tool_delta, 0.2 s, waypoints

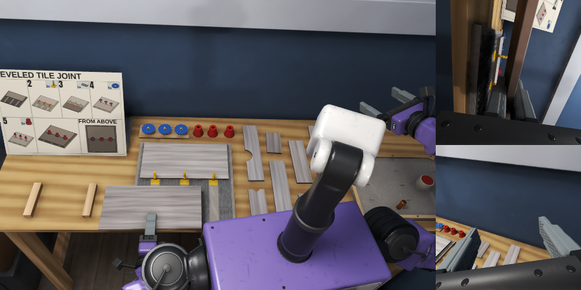R 487 655 703, -33 29 90, 89 -21 40, 94. L -142 990 494, -4 1 100, 0 -100 1, 13. Base. Camera 1048, 5 78 62, 100 -6 0

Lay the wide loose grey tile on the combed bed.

R500500500500500500500 L437493491498500500487 B500500501
